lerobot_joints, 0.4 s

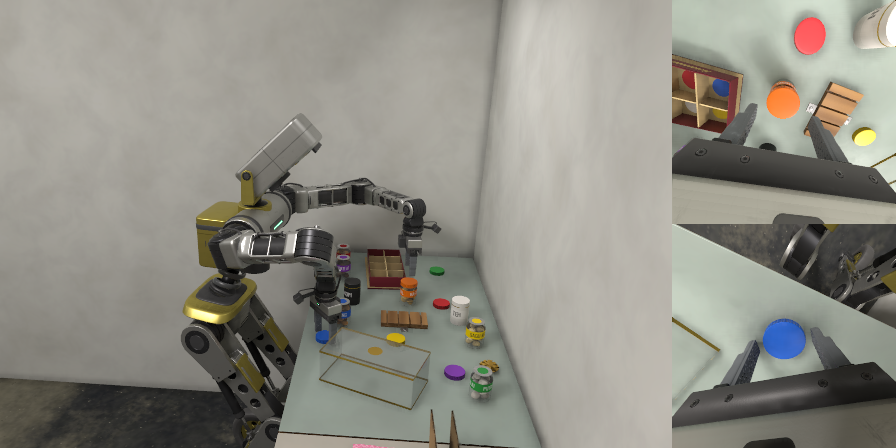R joints 109 21 -130 128 84 -54 -123, 291 -86 20, 0 0 -100, -72 70 0, 73. L joints 90 42 -85 87 89 -94 -118, 503 217 134, 0 0 -100, 29 -96 0, 72. Torso joints 318. Base. Camera 680 -1537 938, -23 91 -35, 97 25 2
{"right_j1.pos": 109.0, "right_j2.pos": 21.1, "right_j3.pos": -130.0, "right_j4.pos": 128.3, "right_j5.pos": 83.9, "right_j6.pos": -53.6, "right_j7.pos": -123.0, "right_grip.pos": 66, "left_j1.pos": 89.6, "left_j2.pos": 41.8, "left_j3.pos": -85.4, "left_j4.pos": 86.9, "left_j5.pos": 89.4, "left_j6.pos": -94.3, "left_j7.pos": -118.3, "left_grip.pos": 66, "t1.pos": 318.0, "forward.pos": 0.0, "left.pos": 0.0, "turn_left.pos": 0.0}

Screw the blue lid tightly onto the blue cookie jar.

{"right_j1.pos": 107.5, "right_j2.pos": 21.5, "right_j3.pos": -129.6, "right_j4.pos": 128.0, "right_j5.pos": 82.6, "right_j6.pos": -54.4, "right_j7.pos": -122.7, "right_grip.pos": 30, "left_j1.pos": 89.7, "left_j2.pos": 41.8, "left_j3.pos": -85.4, "left_j4.pos": 86.8, "left_j5.pos": 89.5, "left_j6.pos": -94.5, "left_j7.pos": -118.4, "left_grip.pos": 66, "t1.pos": 316.4, "forward.pos": 0.0, "left.pos": 0.0, "turn_left.pos": 0.0}
